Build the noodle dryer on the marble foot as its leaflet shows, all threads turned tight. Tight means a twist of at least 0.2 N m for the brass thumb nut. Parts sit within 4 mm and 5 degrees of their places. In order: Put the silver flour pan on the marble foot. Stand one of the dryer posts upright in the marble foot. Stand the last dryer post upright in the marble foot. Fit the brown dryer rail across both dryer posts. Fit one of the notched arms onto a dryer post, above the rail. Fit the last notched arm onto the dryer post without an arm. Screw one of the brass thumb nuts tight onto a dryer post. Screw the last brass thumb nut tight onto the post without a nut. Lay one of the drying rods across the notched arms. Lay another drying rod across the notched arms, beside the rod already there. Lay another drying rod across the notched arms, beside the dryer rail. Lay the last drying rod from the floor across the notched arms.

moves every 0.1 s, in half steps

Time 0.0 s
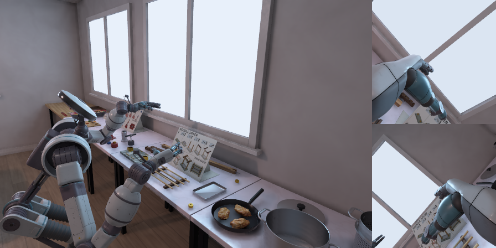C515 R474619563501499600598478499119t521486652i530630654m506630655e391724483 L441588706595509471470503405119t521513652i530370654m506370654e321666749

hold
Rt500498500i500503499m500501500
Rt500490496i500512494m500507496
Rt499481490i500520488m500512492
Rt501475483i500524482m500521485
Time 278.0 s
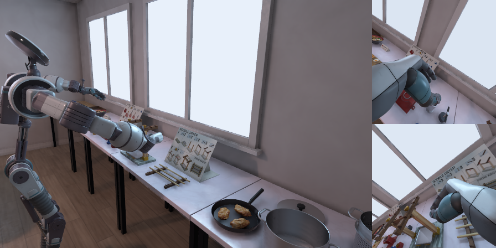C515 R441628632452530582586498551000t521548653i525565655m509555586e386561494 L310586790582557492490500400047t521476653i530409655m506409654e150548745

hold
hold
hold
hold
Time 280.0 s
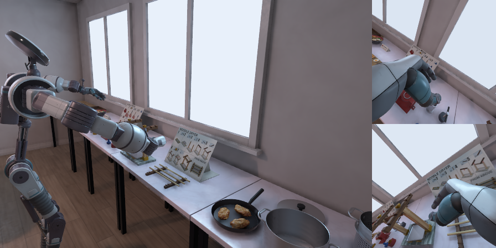C515 R447636627452538579585501552006t521539653i524576655m509554592e388561496 L310586790582557492490500400047t521476653i530409655m506409654e150548745

R550580459486498497500
R550584461488498497500
R548588463488498497500
R549588465487498495500
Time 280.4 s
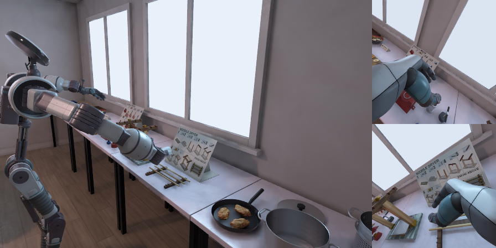C515 R457654619451545574584504553008t521538653i523578655m509555593e393565503 L310586790582557492490500400047t521476653i530409655m506409654e150548745

R545590467485500495500e529526547
R539590472485500495500e529526551
R532582479486498497500
R525568485488498497500
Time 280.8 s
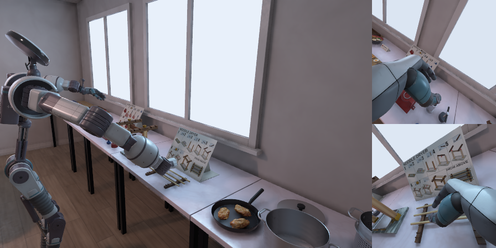C515 R466672612451553569584507554008t521538653i523578655m509555593e399571514 L310586790582557492490500400047t521476653i530409655m506409654e150548745

R515550492490500497500
R508532497494500497500
R504514500
hold
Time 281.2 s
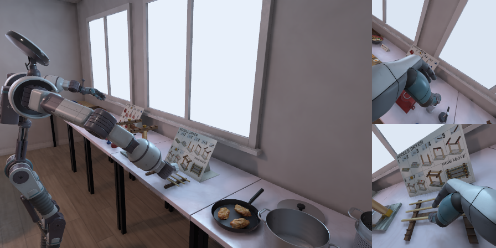C515 R468679611451557566583508554008t521538653i523578655m509555593e401574518 L310586790582557492490500400047t521476653i530409655m506409654e150548745

hold
hold
hold
R496510504498500500500
R495520509
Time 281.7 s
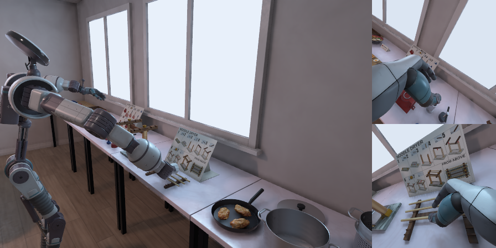C515 R468680611451557566584508554008t521538653i523578655m509555593e401574518 L310586790582557492490500400047t521476653i530409655m506409654e150548745

R491532515
R490538517
R491540515
R495534511
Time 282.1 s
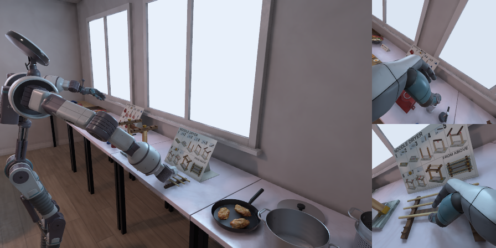C515 R466687614451557566583509554008t521538653i523578655m509555593e402578522 L310586790582557492490500400047t521476653i530409655m506409654e150548745

R499524506
R498520502498500500500
Rm500501501
hold
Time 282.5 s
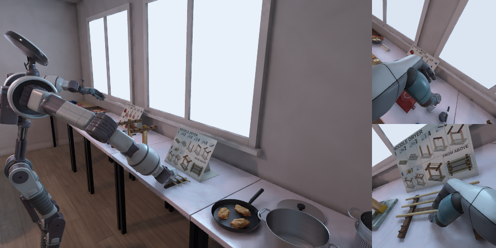C515 R466689615453559566584507554008t521538653i523578655m509553591e401580522 L309586790582557492490500401047t521476653i530409655m506409654e150548745

R502512504m500502503
hold
hold
Rm499502504
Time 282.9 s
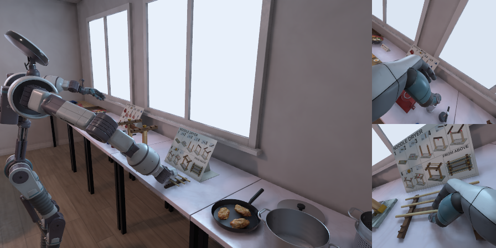C515 R466690615453559566584507554008t521538653i523578655m509553590e401580522 L309586790582557492490500400047t521476653i530409655m506409654e150548745

Rm499503505
hold
hold
R500510504503496506500m500503506
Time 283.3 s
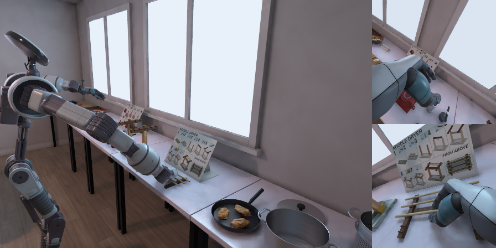C515 R466690615453560565584507553008t521538653i523578655m508553590e401580522 L309586790582557492490500400047t521476653i530409655m506409654e150548745

R501508506505496508500m500504506
R503508508505494508500m500504507
R501508508503494508500
R501508508
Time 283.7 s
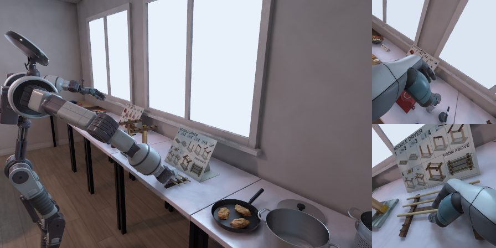C515 R466689615451558565583508555008t521538653i523579655m509554592e402580524 L309586790582557492490500400047t521476653i530409655m506409654e150548745

R501508506503498506500
Rm499503505
hold
hold
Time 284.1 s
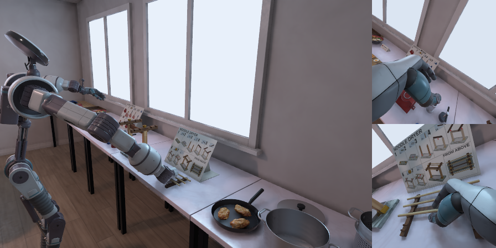C515 R466689616450557566583509555009t521538653i523579655m508555594e402580524 L309586790582557492490500400047t521476653i530409655m506409654e150548745

hold
Rm500502504
Rt500501500i500499500m500501502
Rt500504500i500496500m501500500
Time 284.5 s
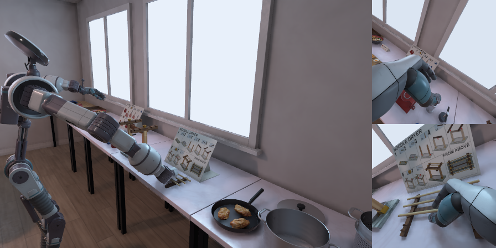C515 R466689616450557566583509555008t521538653i523578655m508555594e402580524 L309586790582557492490500400047t521476653i530409655m506409654e150548745

hold
Rt500504500i500495500
Rt500504500i501495500m500500501
Rt500504500i501495500
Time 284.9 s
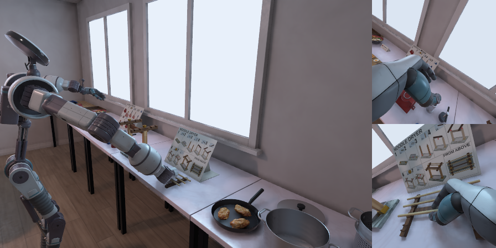C515 R466689616450557566583509555001t521542653i524573655m509554592e402581525 L310586790582557492490500400047t521476653i530409655m506409654e150548745

Rt500504500i501495500
Rt500504500m500501501
Rt500500499i500498500
Rt501506498i501492497m500501499
